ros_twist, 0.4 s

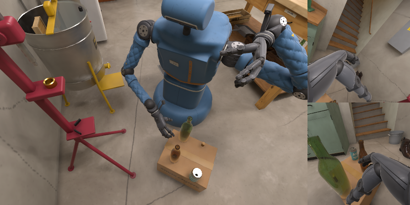R 481 75 367, -32 65 -70, 90 44 0, 96, tips 17 -13 122, 29 106 123, 6 107 124, -18 107 121. L 497 244 998, 58 -75 -33, -76 -64 10, 96, tips 17 13 122, 29 -106 124, 6 -107 125, -18 -107 121. Camera 978 211 1353, -52 -28 -81, -47 88 -1

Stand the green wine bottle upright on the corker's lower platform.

right_twist: {linear: {x: -0.006, y: 0.021, z: 0.011}, angular: {x: -0.01, y: -0.01, z: 0.10}}
right_gripper: {position: 0.096}
right_thumb: {thumb_x: 0.000, thumb_y: 0.000, thumb_z: 0.000}
right_index: {index_x: 0.000, index_y: 0.000, index_z: 0.000}
right_middle: {middle_x: 0.000, middle_y: 0.000, middle_z: 0.000}
right_ring: {ring_x: 0.000, ring_y: 0.000, ring_z: 0.000}
left_twist: {linear: {x: 0.000, y: 0.000, z: 0.000}, angular: {x: 0.00, y: 0.00, z: 0.00}}
left_gripper: {position: 0.096}
left_thumb: {thumb_x: 0.000, thumb_y: 0.000, thumb_z: 0.000}
left_index: {index_x: 0.000, index_y: 0.000, index_z: 0.000}
left_middle: {middle_x: 0.000, middle_y: 0.000, middle_z: 0.000}
left_ring: {ring_x: 0.000, ring_y: 0.000, ring_z: 0.000}
